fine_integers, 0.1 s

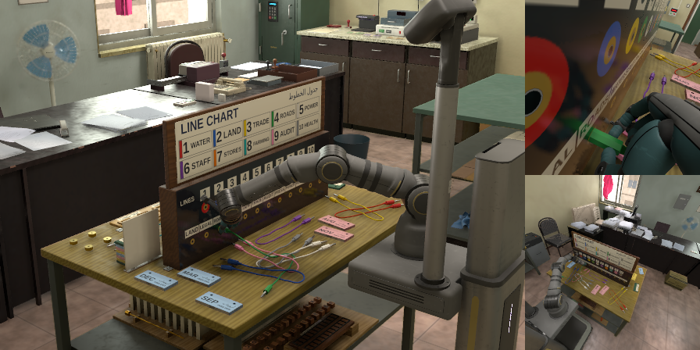R 614 190 67, 51 1 -86, 1 -100 -1, 5, tips 12 27 90, 15 51 93, 5 38 53. Base. Camera -736 1705 942, 59 -74 -32, -79 -62 -1
61391,18980,6734,-30193,-201,-8338,474,1239,2697,8978,1522,5060,9269,548,3801,5281,0,0,0

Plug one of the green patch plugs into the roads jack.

60614,18956,7260,-30197,-234,-8304,672,1239,2497,8878,1522,5260,9169,548,3803,5272,6,0,0
